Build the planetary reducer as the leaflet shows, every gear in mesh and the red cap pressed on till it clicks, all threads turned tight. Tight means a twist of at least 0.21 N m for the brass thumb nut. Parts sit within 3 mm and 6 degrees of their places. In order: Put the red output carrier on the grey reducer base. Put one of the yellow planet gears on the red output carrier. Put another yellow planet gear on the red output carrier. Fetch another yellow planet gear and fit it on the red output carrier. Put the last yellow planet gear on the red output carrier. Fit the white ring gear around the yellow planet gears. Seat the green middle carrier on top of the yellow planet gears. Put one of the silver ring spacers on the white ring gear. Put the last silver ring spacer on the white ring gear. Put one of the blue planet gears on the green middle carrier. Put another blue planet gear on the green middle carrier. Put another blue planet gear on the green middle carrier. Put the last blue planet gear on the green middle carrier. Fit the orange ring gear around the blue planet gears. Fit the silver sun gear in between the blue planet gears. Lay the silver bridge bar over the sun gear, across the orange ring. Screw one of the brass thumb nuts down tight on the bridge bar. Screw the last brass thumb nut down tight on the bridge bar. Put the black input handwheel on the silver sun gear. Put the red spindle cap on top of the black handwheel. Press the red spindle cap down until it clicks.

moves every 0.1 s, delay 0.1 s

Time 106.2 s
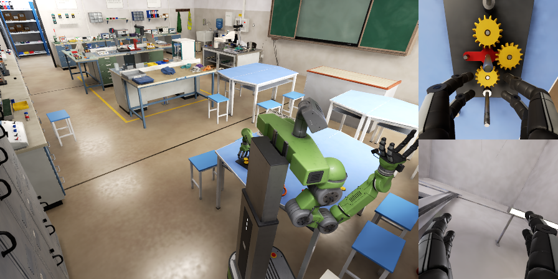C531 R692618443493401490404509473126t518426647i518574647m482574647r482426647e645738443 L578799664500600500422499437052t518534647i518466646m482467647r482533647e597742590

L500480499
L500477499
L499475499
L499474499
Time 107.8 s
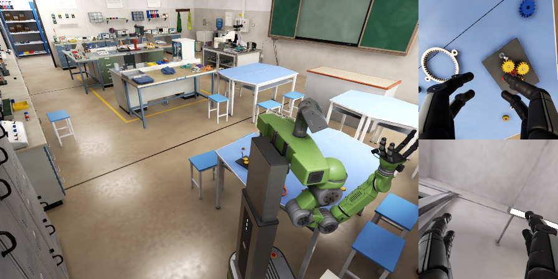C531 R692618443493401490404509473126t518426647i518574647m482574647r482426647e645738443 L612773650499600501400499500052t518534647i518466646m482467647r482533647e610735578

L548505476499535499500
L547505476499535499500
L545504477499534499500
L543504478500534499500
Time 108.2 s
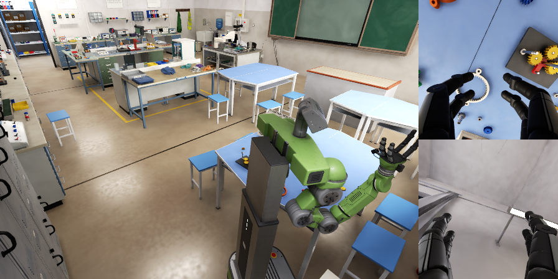C531 R692618443493401490404509473126t518426647i518574647m482574647r482426647e645738443 L632775640499600500413499548052t518534647i518466646m482467647r482533647e616736569

L542504479500534499500
L542504479499535500500
L542503479499535500500
L541503479500534499500
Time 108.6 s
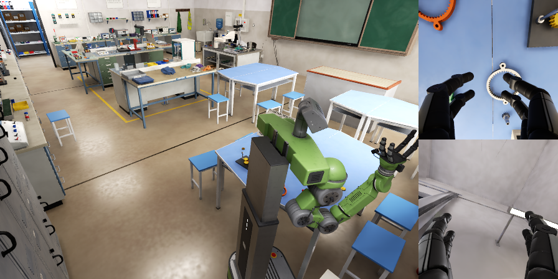C531 R692618443493401490404509473126t518426647i518574647m482574647r482426647e645738443 L650777632499600500447499585052t518534647i518466646m482467647r482533647e621736564

L540503479500534499500
L540503480500534499500
L540503480499534499500
L540504480499534499500
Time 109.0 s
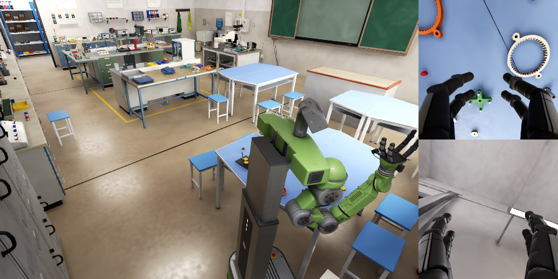C531 R692618443493401490404509473126t518426647i518574647m482574647r482426647e645738443 L668779623499600500495500600052t518534647i518466646m482467647r482533647e626735561

L540503480500534499500
L540503480500534499500
L541503479500534499500
L541503479500534499500
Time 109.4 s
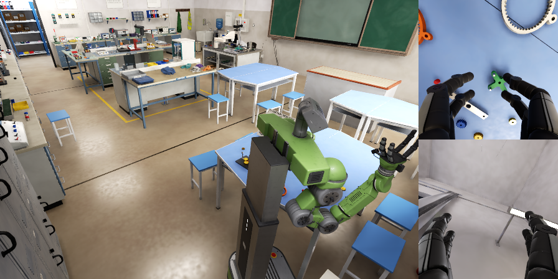C531 R692618443493401490404509473126t518426647i518574647m482574647r482426647e645738443 L685780615499600500544501590052t518534647i518466646m482467647r482533647e632734561

L542503479500535499500
L543504479500534499500
L544504478500534499500
L545503477500534499500
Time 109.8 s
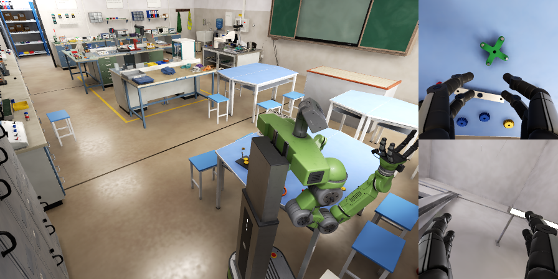C531 R692618443493401490404509473126t518426647i518574647m482574647r482426647e645738443 L704782606499600500582501557052t518534647i518466646m482467647r482533647e641732561

L546503477500534499500
L548503477500534498500
L549504476499532498500
Re501501500 L548504476500530499500e535477498
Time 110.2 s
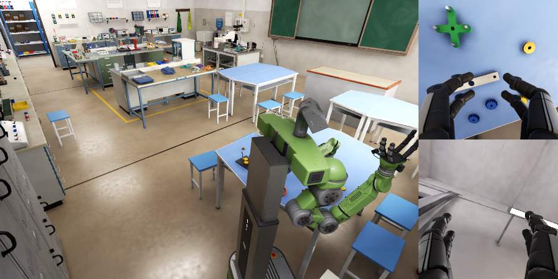C531 R692618443493401490404509473126t518426647i518574647m482574647r482426647e645738443 L724784596499600500599501511052t518534647i518466646m482467647r482533647e654728561

L545507473500529499500
L542510469500527498500
L537515465500525498500
Re501499500 L532516464500522498500e525499487
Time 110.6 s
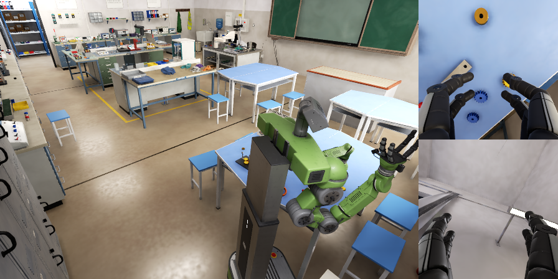C531 R692618443494401490404509473126t518426647i518574647m482574647r482426647e645738443 L743788584498600500595502469052t518534647i518466646m482467647r482533647e669720559

Re501498500 L524515469500516498500e519504489
L516510478500510499500
L508504489
hold
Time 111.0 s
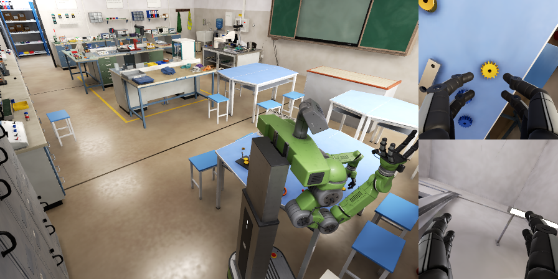C531 R692618442493401490404509473126t518426647i518574647m482574647r482426647e645738443 L753794573499600500586501450052t518534647i518466646m482467647r482533647e678719555

hold
L498499501500500499500
hold
hold
